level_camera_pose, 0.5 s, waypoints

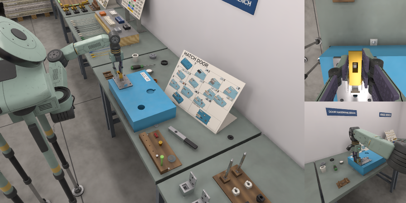R -235 907 1324, 0 100 -1, 90 0 43, 23. Base. Camera 1042, 0 67 74, 100 0 0
R441727581500600499590500543023 B500500500

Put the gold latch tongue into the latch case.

R441727581500600499590500543015
